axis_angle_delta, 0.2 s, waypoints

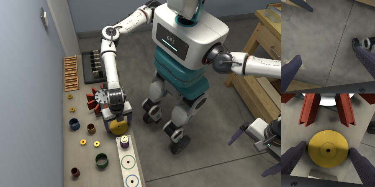R 502 63 873, 0 0 -100, -97 25 0, 104. L 275 549 1127, 0 0 -100, 0 -100 0, 128. Base. Camera 739 494 1812, -39 -45 -80, -79 62 4

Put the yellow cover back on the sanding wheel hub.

right position: 0.0 0.0 0.1; gripper: 6.4
left position: 0.0 0.0 0.0
base: 0.0 0.0 0.0
